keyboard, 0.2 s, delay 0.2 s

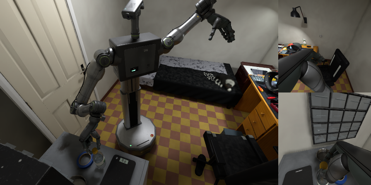R -262 726 335, 29 86 -41, -81 -1 -59, 13, tips 19 35 147, 18 77 149, 8 53 74, -12 51 66, -26 50 60. L 511 260 815, -4 76 -65, -100 -3 3, 114, tips 18 13 147, 25 -124 148, 5 -124 149, -15 -125 145, -33 -123 122. Camera 946, 0 65 76, 100 0 0

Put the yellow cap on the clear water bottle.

R> a1 r2 z3 thumb 0 -1 0 index 0 1 0
